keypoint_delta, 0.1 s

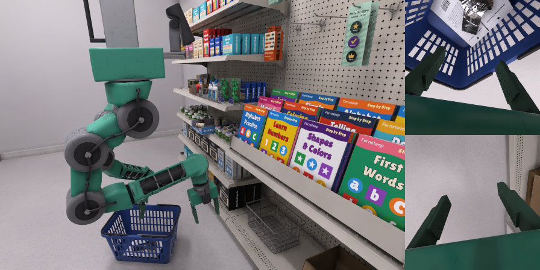R -1 598 771, 13 99 6, 92 -14 36, 83. L -400 836 1130, -20 97 -11, 36 -3 -93, 89. Base. Camera 1137, -1 30 95, 100 3 0

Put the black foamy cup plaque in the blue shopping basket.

R500500500 L502444502499500499499500499 B500500500
